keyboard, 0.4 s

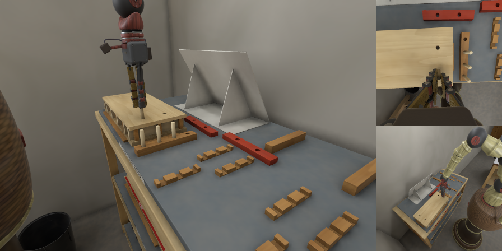R -159 177 637, -1 100 0, 52 0 -86, 9. Base. Camera 321, -1 38 92, 100 3 0

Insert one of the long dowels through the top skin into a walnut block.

> f19 x9
